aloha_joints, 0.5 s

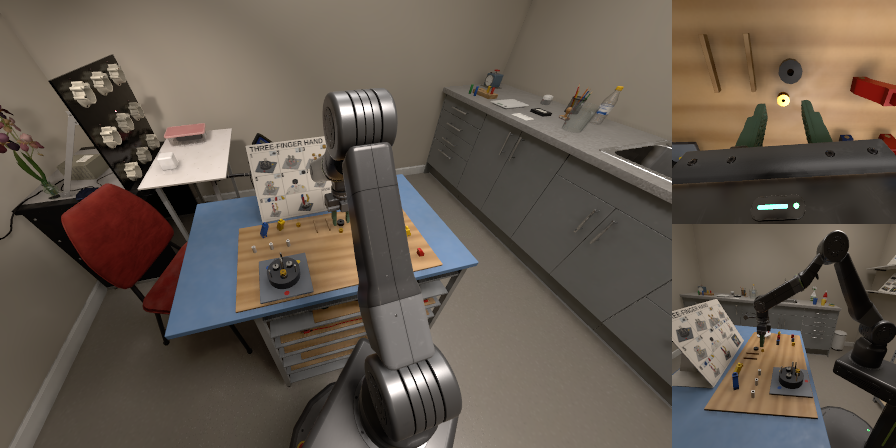R joints -48 50 74 0 57 -2, 490 382 62, 0 -1 -100, 76 -64 1, 40. Torso joints 469. Base. Head 31 43. Camera -98 46 675, 62 38 -68, 52 -85 0
[-0.841, 0.867, 1.283, -0.006, 0.994, -0.026, 0.36, 0.469, 0.000, 0.000, 0.000, 0.549, 0.749]

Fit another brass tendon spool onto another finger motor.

[-0.843, 0.914, 1.302, -0.008, 0.927, -0.023, 0.36, 0.469, 0.000, 0.000, 0.000, 0.548, 0.749]
